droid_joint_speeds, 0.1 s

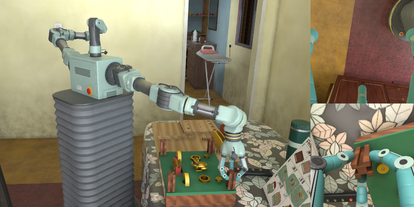R joints 106 105 -111 33 -120 94 -10, 26 -872 136, -5 -10 -99, -3 99 -10, 28, tips 0 -23 146, 19 10 146, -19 10 146. L joints -5 115 6 103 -97 102 -107, 361 501 338, 0 0 -100, 0 -100 0, 142, tips 0 82 147, 71 -41 147, -71 -41 147. Torso joints 368. Base. Camera -886 -1298 737, 70 65 -30, 68 -73 1

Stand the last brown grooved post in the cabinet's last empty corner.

[-0.33, 0.03, 0.41, 0.11, -0.11, 0.16, -0.02, 0.89, 0.000, -0.050, 0.015, 0.045, 0.035, 0.020, -0.046, 0.040, 0.020, 0.00, 0.00, 0.00, 0.00, 0.00, 0.00, 0.00, 0.00, 0.000, 0.000, 0.000, 0.000, 0.000, 0.000, 0.000, 0.000, 0.000, 0.000, 0.000, 0.000, 0.00]
